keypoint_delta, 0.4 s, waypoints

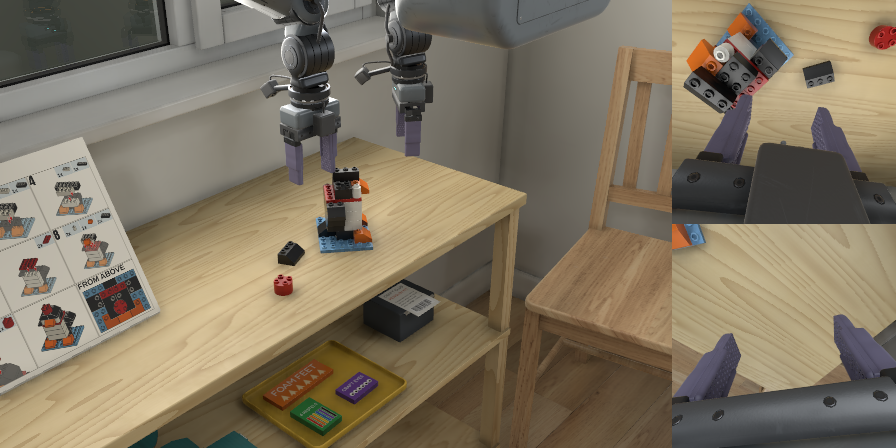R 124 597 1480, 0 100 0, -9 0 100, 94. L -57 567 1276, -1 100 1, -75 0 -67, 62. Base. Camera 719, -1 47 88, 100 3 0

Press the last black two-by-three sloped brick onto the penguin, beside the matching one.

R500500500501501500501500500 L462575461530499476471500518 B500500500
